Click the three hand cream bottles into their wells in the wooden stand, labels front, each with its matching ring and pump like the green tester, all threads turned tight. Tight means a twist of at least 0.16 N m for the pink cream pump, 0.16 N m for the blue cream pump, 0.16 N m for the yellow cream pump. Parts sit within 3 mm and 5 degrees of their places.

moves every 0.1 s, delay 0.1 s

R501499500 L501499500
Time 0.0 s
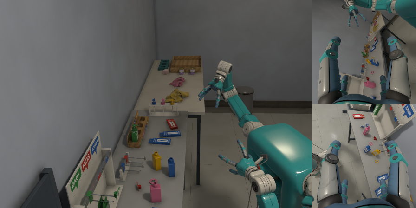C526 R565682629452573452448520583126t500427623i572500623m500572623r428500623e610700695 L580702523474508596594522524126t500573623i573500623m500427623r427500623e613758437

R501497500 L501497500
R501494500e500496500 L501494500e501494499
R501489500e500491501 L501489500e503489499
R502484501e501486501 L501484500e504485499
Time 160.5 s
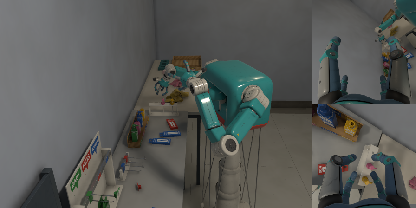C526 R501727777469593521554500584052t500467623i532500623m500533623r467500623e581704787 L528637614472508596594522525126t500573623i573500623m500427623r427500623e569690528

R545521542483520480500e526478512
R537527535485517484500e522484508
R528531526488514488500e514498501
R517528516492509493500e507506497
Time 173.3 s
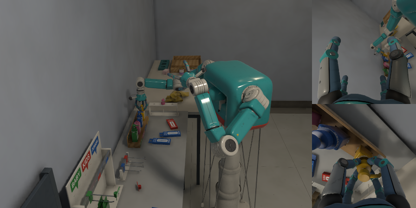C526 R460755761500600500542500591025t500481623i519500623m500520623r481500622e532707761 L528637614472508596594522525126t500573623i573500623m500427623r427500623e569691528

R502500502500549500500t500513493i482500491m501482491r516500492
R502500502500530500500t500505498i494500498m500494498r506500498
R502500502500509500500t500499500i501500500m500501500r499500500
Rt500498500i502500500m500502500r498500500
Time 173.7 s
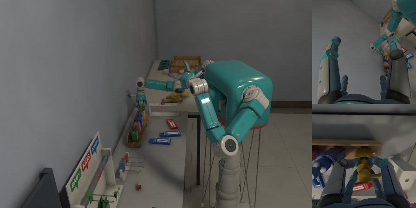C526 R460755761499600500577500563027t500480623i520500624m500520623r479500623e532709759 L528637614472508596594522525126t500573623i573500623m500427623r427500623e569691528

R502500501t500497500i503500500m500503500r497500500
R502499500t500497500i504500500m500504500r497500500
R501497500500498500500t500488499i512500499m500512500r488500500
R501497500500491500500t500483499i515500500m500514500r486500500
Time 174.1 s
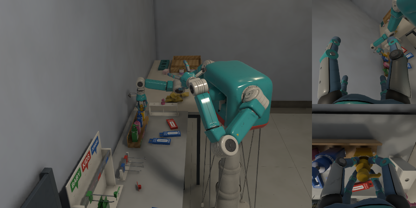C526 R460755762500600501577500564037t500474623i525500623m500525623r475500623e532709759 L528637614472508596594522525126t500573623i573500623m500427623r427500623e569691528

R500498500500482500500t500488499i512500500
R500498500500468500500t500495500
R500498499501455500500
R501498499501448500500
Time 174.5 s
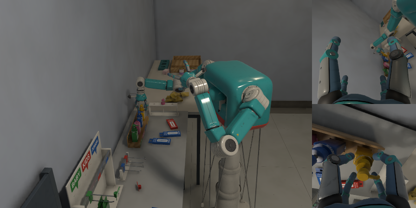C526 R460755761500600501541499591060t500463623i536500623m500536623r463500623e532707761 L528637614472508596594522525126t500573623i573500623m500427623r427500623e569691528

R501498500501447500500
R501499501501447500500
R500499500500447500500
R500498500500447500500
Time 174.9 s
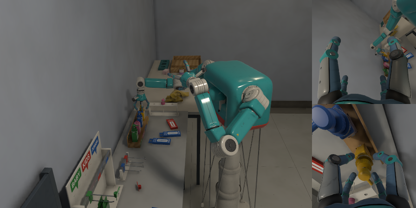C526 R460755761500600501465499594060t500463623i536500623m500536623r463500623e532704764 L528637614472508596594522525126t500573623i573500623m500427623r427500623e569691528

R500498500501447500500e500489508
R501498501501447500500
R501498500501447500500
R501499500501447500500
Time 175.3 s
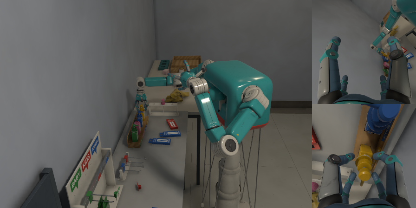C526 R460755762500600501409500541060t500463623i536500623m500536623r463500623e532700767 L528637614472508596594522525126t500573623i573500623m500427623r427500623e569691528

R500499500501447500500
R500498500501447500500
R501498500501447500500
R501498500501447500500
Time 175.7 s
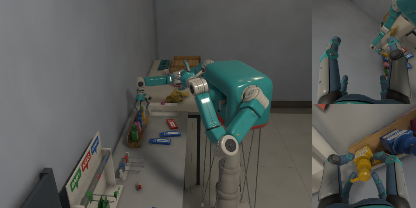C526 R460755762500600501406500465060t500463623i536500623m500536623r463500623e532697769 L528637614472508596594522525126t500573623i573500623m500427623r427500623e569691528

R501499500501447500500
R501499500501447500500
R500498500501447500500
R500498500501447500500
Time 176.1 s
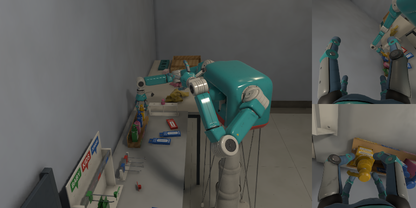C526 R460755761499600501459501409060t500463623i536500623m500536623r463500623e532694771 L528637614472508596594522525126t500573623i573500623m500427623r427500623e569691528

R501498501501447500500
R501499500501447500500
R501499500501447500500t500504500i495500500m500496500r504500500
R501499500501447500500t500512500i488500500m500488500r512500500
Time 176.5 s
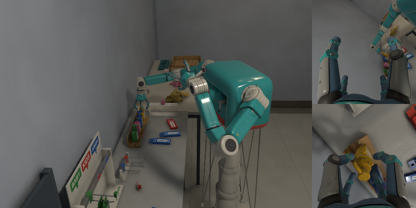C526 R460755761499600501535501406059t500464623i536500623m500536623r463500623e532692772 L528637614472508596594522525126t500573623i573500623m500427623r427500623e569691528

R501498501501450500500t500512500i488500500m500488500
R501498500501468500500t500512500i487500500m500488500r512500500
Rt500512500i487500500m500487500r512500500
R500499500500498500500t500511500i489500500m500488500r512500500
